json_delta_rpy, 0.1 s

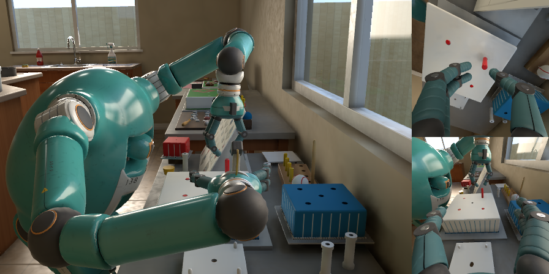R 475 -262 211, -28 95 -14, 96 28 0, 126, tips 0 -73 145, 12 72 146, -12 71 147. L 403 -6 184, -6 -4 -100, 80 59 -7, 31, tips 0 25 146, 12 -24 146, -12 -23 146. Base. Camera 623 -939 474, -27 93 -26, 96 28 -2

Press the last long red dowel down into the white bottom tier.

{"left": {"position": {"x": -2.1, "y": -1.5, "z": -3.4}, "rotation": {"roll": -0.5, "pitch": 0.5, "yaw": 0.0}}}
